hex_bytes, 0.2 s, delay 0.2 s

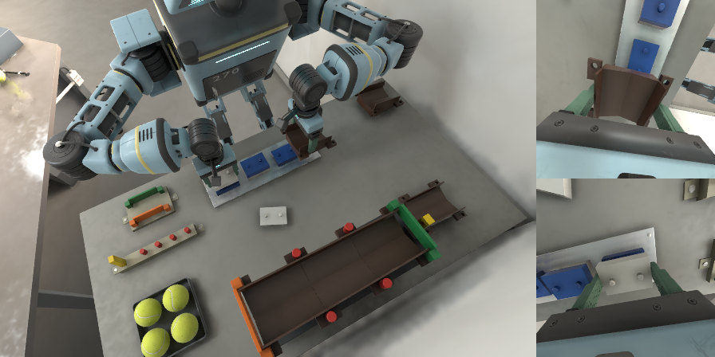R -193 732 389, 0 100 0, -89 0 -45, 79. L 59 676 489, -1 100 1, -45 -1 89, 88. Base. Camera 794, -6 89 46, 100 7 0

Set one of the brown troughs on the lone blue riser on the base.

8077F683B8008008005E08008008008008008004B1800800800
